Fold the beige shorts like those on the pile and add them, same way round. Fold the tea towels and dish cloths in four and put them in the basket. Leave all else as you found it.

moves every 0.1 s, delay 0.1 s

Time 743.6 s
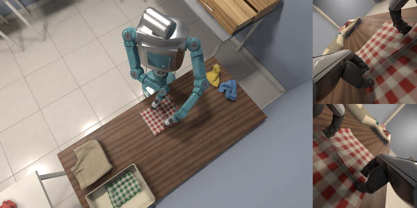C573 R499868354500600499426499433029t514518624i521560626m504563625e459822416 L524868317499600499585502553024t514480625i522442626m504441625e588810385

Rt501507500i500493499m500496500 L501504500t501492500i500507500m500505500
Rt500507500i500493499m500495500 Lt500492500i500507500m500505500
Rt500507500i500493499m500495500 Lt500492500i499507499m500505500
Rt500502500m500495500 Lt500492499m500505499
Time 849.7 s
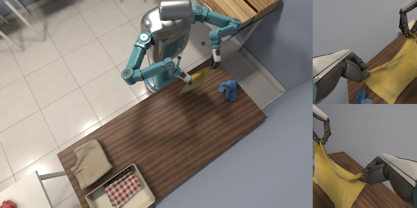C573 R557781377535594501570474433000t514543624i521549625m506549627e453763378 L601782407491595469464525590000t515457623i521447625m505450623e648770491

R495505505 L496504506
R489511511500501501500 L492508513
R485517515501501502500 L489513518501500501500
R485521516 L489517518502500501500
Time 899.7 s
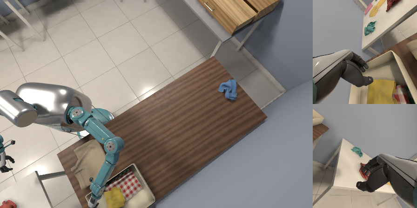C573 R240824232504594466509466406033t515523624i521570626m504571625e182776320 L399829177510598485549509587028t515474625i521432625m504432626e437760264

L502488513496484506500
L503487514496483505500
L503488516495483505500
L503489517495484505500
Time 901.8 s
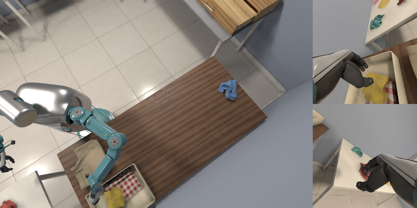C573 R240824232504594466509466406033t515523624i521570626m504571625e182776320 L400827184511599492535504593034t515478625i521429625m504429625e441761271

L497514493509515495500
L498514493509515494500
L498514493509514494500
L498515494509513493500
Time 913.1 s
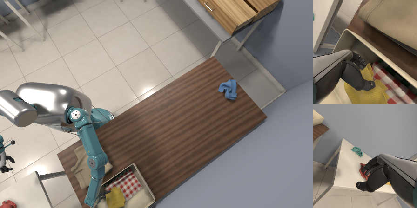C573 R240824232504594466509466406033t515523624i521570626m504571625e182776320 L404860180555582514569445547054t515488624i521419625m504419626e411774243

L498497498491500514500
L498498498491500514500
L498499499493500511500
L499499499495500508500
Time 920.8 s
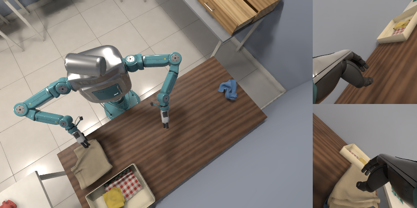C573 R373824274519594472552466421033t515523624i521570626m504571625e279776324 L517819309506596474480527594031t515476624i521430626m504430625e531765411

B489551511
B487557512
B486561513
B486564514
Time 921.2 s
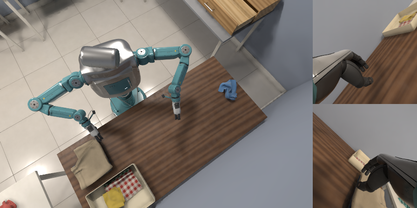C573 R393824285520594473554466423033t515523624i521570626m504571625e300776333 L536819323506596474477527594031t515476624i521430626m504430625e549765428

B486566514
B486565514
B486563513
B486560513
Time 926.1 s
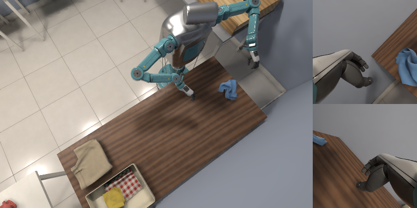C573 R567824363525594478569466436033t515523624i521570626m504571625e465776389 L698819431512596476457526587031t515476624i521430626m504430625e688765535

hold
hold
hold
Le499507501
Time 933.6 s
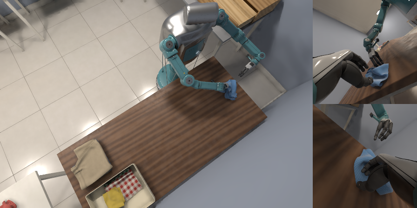C573 R650868398502600501591498541031t515524624i521569626m504570625e559803390 L692852428454574451551567554031t515476624i521430626m504430625e677812502

Ri500494500m500495500
Rt500505500i500494500m500494500
Ri500494500m500495500
Rt500505500i500494500m500494500
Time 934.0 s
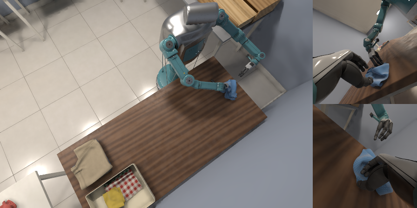C573 R650868398502600501591498541021t515527624i521562626m504563626e559803390 L692852428454574451551567554031t515476624i521430626m504430625e677812502

Rt500505500i500493500m500494500
Rt500505500i500493500m500494500
Rt500505500i500493500m500494500
Rt500505500i500492499m500494500
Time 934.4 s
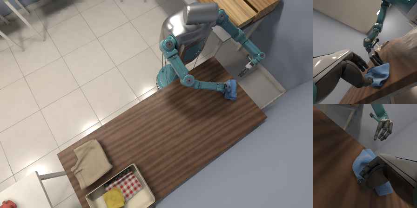C573 R650868398502600501591498541009t515531624i521555626m504556626e559803390 L692852428454574451551567554031t515476624i521430626m504430625e677812502

Rt500505500i500493498m500494500
Rt500506500m500494500
Rm500495499
Rt501512497i499493497m500496498
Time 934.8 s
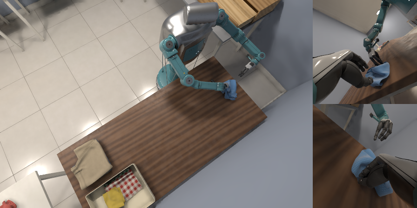C573 R650868398502600501591498541000t515534625i521548625m504549626e559803390 L692852428454574451551567554031t515476624i521430626m504430625e677812502

R499504499t503525490i498485493m501493495
R499503499t505535484i497479489m501489494
Rt505535483i497478488
Rm500490494
R499504500
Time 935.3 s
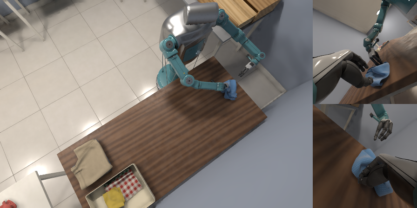C573 R650868398502600501591498541000t515536625i521548625m505547625e559803390 L692852428454574451551567554031t515476624i521430626m504430625e677812502

hold
hold
hold
R499504500
hold
hold
hold
Rt504534484
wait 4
R499503500
hold
hold
R497498499501500499500
R495493499501501497500
R492486499502502496500
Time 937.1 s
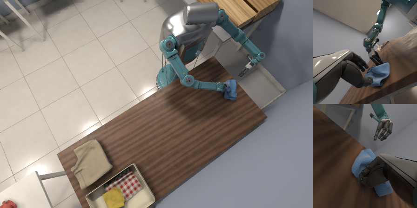C573 R649868398502600501591498541000t515536625i521548625m506548625e558803389 L692852428454574451551567554031t515476624i521430626m504430625e677812502

R489484499502502495500
R488486498502503495500
R486490499502504495500
R484492499502504495500
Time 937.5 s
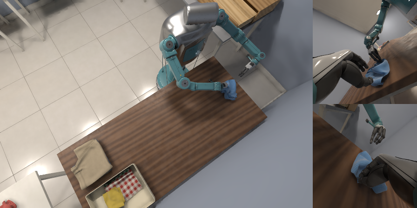C573 R646862398509600503592490538000t515536625i521548625m506548625e550804384 L692852428454574451551567554031t515476624i521430626m504430625e677812502

R482493498502504495500
R480494497502504495500
R479495497502504495500
R478496498502504495500
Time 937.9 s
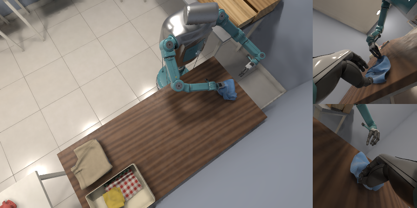C573 R640859397516599505593483532000t515536625i521548625m506548625e538805380 L692852428454574451551567554031t515476624i521430626m504430625e677812502

R478496498502504495500
R478498497502504495500
R478498497502504496500
R479499498501504496500
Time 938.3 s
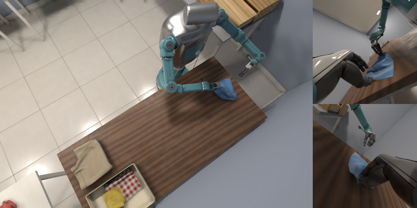C573 R630857396525597506593475525000t515536625i521548625m506548625e525807378 L692852428454574451551567554031t515476624i521430626m504430625e677812502

R479499498501504497500
R480499498501504497500
R480499497501504497500
R480500498501504497500
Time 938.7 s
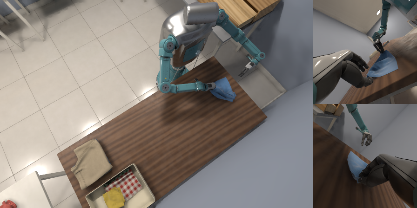C573 R622856395529595506593470520000t515536625i521548625m506548625e514808379 L692852428454574451551567554031t515476624i521430626m504430625e677812502

R479500498500504497500
R479500498500504497500
R480500497501504497500
R484500498501503498500
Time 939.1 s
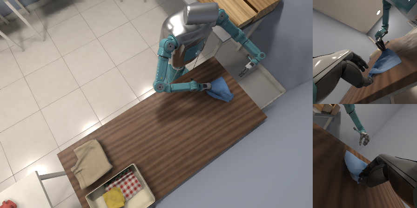C573 R612856394534594504593465514000t515536625i521548625m506548625e503809381 L692852428454574451551567554031t515476624i521430626m504430625e677812502

R488501499500502499500
R494500500500501499500
R498500499
hold
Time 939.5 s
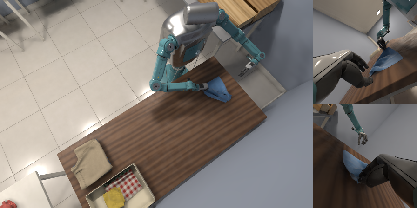C573 R607856393537593504592463510000t515536625i521548625m506548625e497808383 L692852428454574451551567554031t515476624i521430626m504430625e677812502

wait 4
R500501501
hold
hold
hold
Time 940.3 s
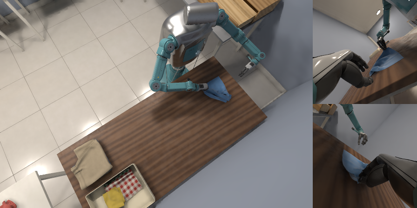C573 R607856393537593504592463510000t515536625i521548625m506548625e497808383 L692852428454574451551567554031t515476624i521430626m504430625e677812502

L493499500503498498500
L485498501506495496500
L477497502509492494500
L471497501510491493500
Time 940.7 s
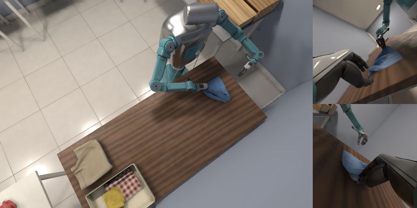C573 R607856393537593504592463510000t515536625i521548625m506548625e497809383 L689851428458578453551563558031t515476624i521430626m504430625e676813509

L468497500511490492500e500492542
L468497500511490492500
L468498500511490492500
L468499499511490493500
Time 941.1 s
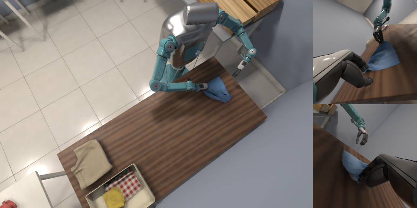C573 R607856393537593504592463510000t515536625i521548625m506548625e497808383 L675851428475590464548544576031t515476624i521430626m504430625e676811526

L468499498511490493500
L468500498511490494500
L469504497512490495500
L470509497513489496500
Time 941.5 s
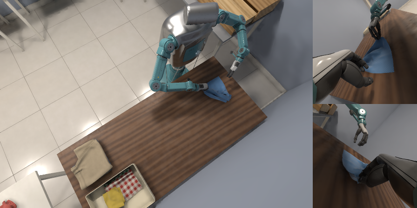C573 R607856393537593504592463510000t515536625i521548625m506548625e497808383 L662851428489597477539526588031t515476624i521430626m504430625e679805531

L470513496513489496500
L471515495512489495500
L477514496510491496500
L484510497507494497500
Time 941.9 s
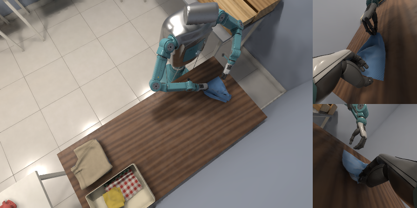C573 R607856393537593504592463510000t515536625i521548625m506548625e497808383 L650857427497600494526507596031t515476624i521430626m504430625e676811524

L491506498504497498500
hold
L500500500
hold
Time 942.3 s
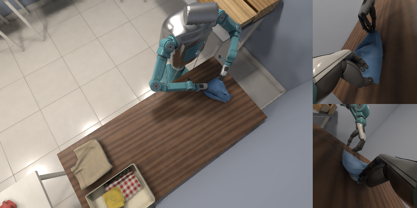C573 R607856393537593504592463510000t515536625i521548625m506548625e497808383 L647859426500600499522501597031t515476624i521430626m504430625e674815519

R501500500 L500501500
R502500501500502500500 L500505499
R504500503500504501500 L499510499
R506501505500506502500 L499514498
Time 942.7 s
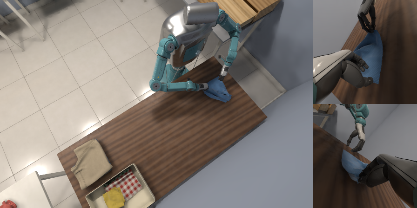C573 R608857394537593503593463509000t515536625i521548625m506548625e497809383 L647860426500600499522501597031t515476624i521430626m504430625e674816519

R507501505500508502500 L500516498
R505501504500507501500 L500514498
R504501503500505501500 L499511499499500500500
L500506499
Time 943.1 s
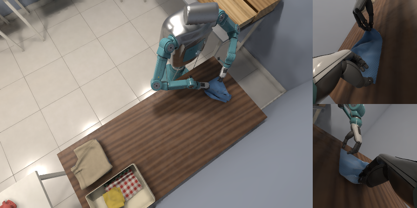C573 R610857395535594500594465501000t515536625i521548625m506548625e499816388 L647866425500600499522501597031t515476624i521430626m504430625e672818519

R501500501500501500500
R500500500
hold
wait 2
L499500500
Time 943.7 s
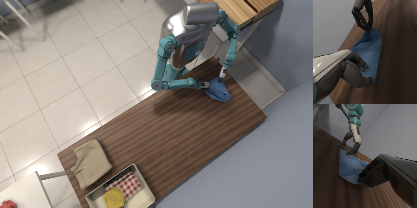C573 R610857396534594500594466498000t515536625i521548625m506548625e499817389 L647867425500600498522502597031t515476624i521430626m504430625e671818519

hold
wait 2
L500501499
L500502499
L500503500
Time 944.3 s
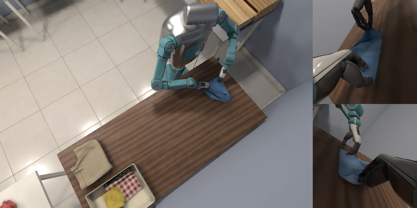C573 R610857396534594500594466498000t515536625i521548625m506548625e499817389 L647868425500600498522502597031t515476624i521430626m504430625e671818519

L500504501
L500505500
L500505500
L500506501
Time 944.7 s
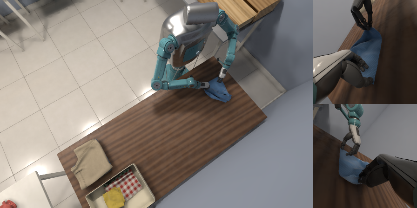C573 R610857396534594499594466498000t515536625i521548625m506548625e499817389 L647868425500600498522502597031t515476624i521430626m504430625e671819519

hold
Lt500499501
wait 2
Lt500495500i500506500m500505500
L501505501t500494500
L501504501i500506500m500506500
L500504500t501500500i500506500m500506500
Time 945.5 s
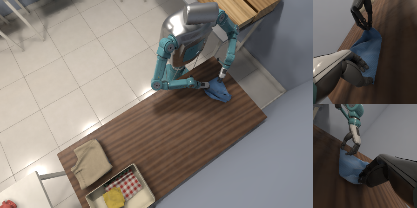C573 R610857396534594500594466498000t515536625i521548625m506548625e499817389 L647868425500600498522502597026t515475625i521435626m504434626e671819519

L500503500i500506500m500506500
Li500506500m500506500
Li500507500m500506500
L500504501i500507500m500506500
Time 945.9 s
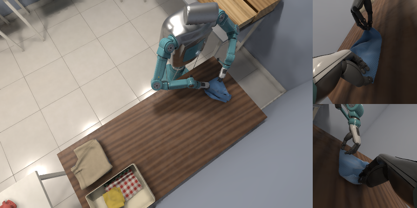C573 R610857396534594500594466498000t515536625i521548625m506548625e499817389 L647868425500600498523502597018t515474625i521441626m504441626e671819519

Li500507500m500506500
Li500508499m500506500
Li500507498m500506499
Lt500497500i500502499
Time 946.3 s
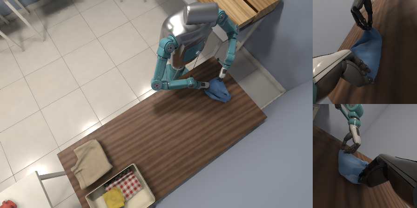C573 R610857396534594500594466498000t515536625i521548625m506548625e499817389 L647868425500600498523502597012t515474624i521448626m504447626e671819519

Lt501485497i499507497m501503498
Lt503473492i498515493m501507496
Lt504466486i497518490m501510494
hold
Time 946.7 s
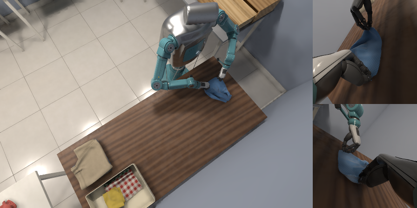C573 R610857396534594500594466498000t515536625i521548625m506548625e499817389 L647869425500600498523502597000t514466623i520458622m504453624e671819519

Lm500509496
L500503500
L500504500t504471487m499510495
L500504501t504471487
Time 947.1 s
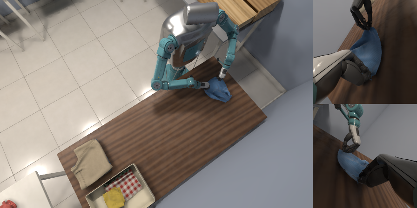C573 R610857396534594500594466498000t515536625i521548625m506548625e499817389 L647869425500600498523502597000t515465623i521458622m508453624e671819519

Lm498510495
Lt505471487m500511494
Lt505471487
hold
hold
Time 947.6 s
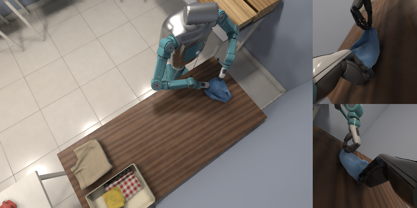C573 R610857396534594500594466498000t515536625i521548625m506548625e499817389 L647869425500600497523502597000t514464623i521458623m505453624e671819519

hold
hold
hold
hold
hold
L500505501
hold
L500504501
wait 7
R499496499500502501500 L500496500500498501500
R498491498500504502500 L500486499499497501500
R498486498500506503500 L500474497498496501500m500511494
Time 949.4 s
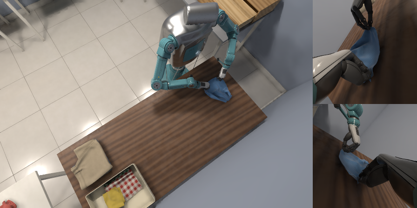C573 R610856395533594499594467497000t515536625i521548625m506548625e499817389 L647867425499600498521503598000t514464623i521458623m505453625e671819519

R497483498501507504500 L500467496498495501500
R496480498501507504500 L500465495497494501500
R496478496501508503500e503495494 L500466494497494501500
R497476494502508503500e504494493 L501466492497494502500t505472487
